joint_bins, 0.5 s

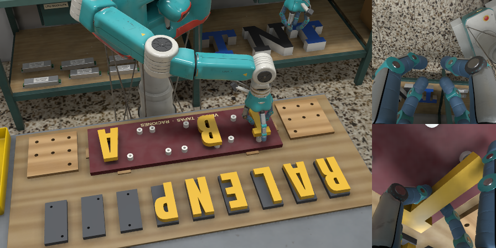R joints 85 16 -75 50 86 -82 -8, 567 -44 65, 2 2 -100, 53 85 3, 16, tips 0 -12 122, 80 0 121, 0 17 123, -75 0 122. L joints 76 75 -62 115 -82 93 -15, 413 301 187, 0 1 -100, 30 -95 -1, 26, tips 0 20 123, 20 0 123, 0 -20 123, -19 0 123. Torso joints 470. Base. Camera 1155 -894 1115, -50 47 -73, 68 73 0

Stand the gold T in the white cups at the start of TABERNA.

123 124 127 124 125 133 126 2 128 128 128 128 128 128 128 128 128 128 128 128 128 128 128 128 128 128 128 53 128 128 128 128 128 128 128 128 128 128 128 128 128 128 128 128
